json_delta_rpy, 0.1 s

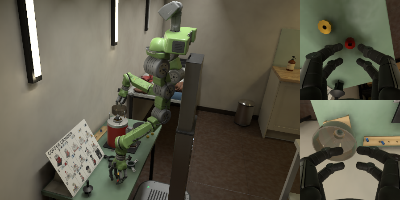R 473 -269 921, 26 0 -97, 0 100 0, 24, tips 18 -20 130, 18 20 131, -18 20 131, -18 -20 131. L 223 410 753, 7 12 -99, -87 50 0, 30, tips 19 23 147, 18 -23 146, -18 -23 147, -18 23 147. Base. Camera -216 1537 1811, 21 -89 -40, -96 -26 7

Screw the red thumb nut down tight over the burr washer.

{"left": {"position": {"x": -0.1, "y": 0.4, "z": -4.3}}}
